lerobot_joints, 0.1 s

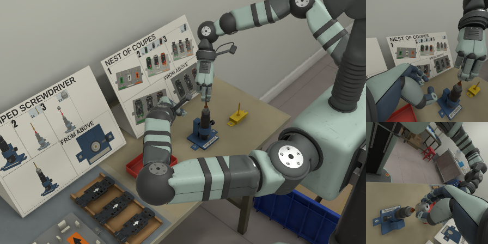R joints 125 8 38 79 -3 -64 -101, 478 4 203, 1 1 -100, -57 82 0, 21, tips 12 22 104, 20 55 106, 5 55 106, -8 37 47. L joints 107 63 70 117 24 -4 -25, 496 108 201, -13 -73 -67, -99 17 1, 7, tips 14 -25 91, 15 -54 92, 5 -36 62, -8 -34 56. Torso joints 713. Base. Camera -213 866 1114, 50 -54 -68, -73 -68 1
{"right_j1.pos": 125.4, "right_j2.pos": 8.1, "right_j3.pos": 38.4, "right_j4.pos": 79.1, "right_j5.pos": -3.0, "right_j6.pos": -64.1, "right_j7.pos": -100.8, "right_grip.pos": 26, "right_thumb_x.pos": 12.4, "right_thumb_y.pos": 21.7, "right_thumb_z.pos": 104.3, "right_index_x.pos": 19.8, "right_index_y.pos": 54.9, "right_index_z.pos": 105.5, "right_middle_x.pos": 4.8, "right_middle_y.pos": 55.3, "right_middle_z.pos": 105.9, "right_ring_x.pos": -8.3, "right_ring_y.pos": 36.5, "right_ring_z.pos": 47.1, "left_j1.pos": 106.7, "left_j2.pos": 62.8, "left_j3.pos": 69.5, "left_j4.pos": 116.8, "left_j5.pos": 24.2, "left_j6.pos": -3.5, "left_j7.pos": -25.3, "left_grip.pos": 9, "left_thumb_x.pos": 14.3, "left_thumb_y.pos": -25.1, "left_thumb_z.pos": 90.7, "left_index_x.pos": 14.8, "left_index_y.pos": -53.8, "left_index_z.pos": 91.6, "left_middle_x.pos": 4.9, "left_middle_y.pos": -36.4, "left_middle_z.pos": 62.5, "left_ring_x.pos": -7.9, "left_ring_y.pos": -34.3, "left_ring_z.pos": 55.6, "t1.pos": 712.9, "forward.pos": 0.0, "left.pos": 0.0, "turn_left.pos": 0.0}

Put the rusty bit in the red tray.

{"right_j1.pos": 130.5, "right_j2.pos": 12.9, "right_j3.pos": 41.6, "right_j4.pos": 85.4, "right_j5.pos": 1.5, "right_j6.pos": -56.4, "right_j7.pos": -90.4, "right_grip.pos": 7, "right_thumb_x.pos": 13.5, "right_thumb_y.pos": 33.3, "right_thumb_z.pos": 101.3, "right_index_x.pos": 18.7, "right_index_y.pos": 48.7, "right_index_z.pos": 104.0, "right_middle_x.pos": 4.7, "right_middle_y.pos": 48.4, "right_middle_z.pos": 103.6, "right_ring_x.pos": -8.3, "right_ring_y.pos": 36.6, "right_ring_z.pos": 47.1, "left_j1.pos": 102.4, "left_j2.pos": 57.1, "left_j3.pos": 71.7, "left_j4.pos": 119.0, "left_j5.pos": 21.0, "left_j6.pos": 3.5, "left_j7.pos": -21.3, "left_grip.pos": 10, "left_thumb_x.pos": 14.3, "left_thumb_y.pos": -25.0, "left_thumb_z.pos": 90.7, "left_index_x.pos": 14.6, "left_index_y.pos": -53.1, "left_index_z.pos": 91.6, "left_middle_x.pos": 4.8, "left_middle_y.pos": -36.4, "left_middle_z.pos": 62.6, "left_ring_x.pos": -7.9, "left_ring_y.pos": -34.3, "left_ring_z.pos": 55.7, "t1.pos": 713.4, "forward.pos": -0.1, "left.pos": 0.1, "turn_left.pos": 0.0}
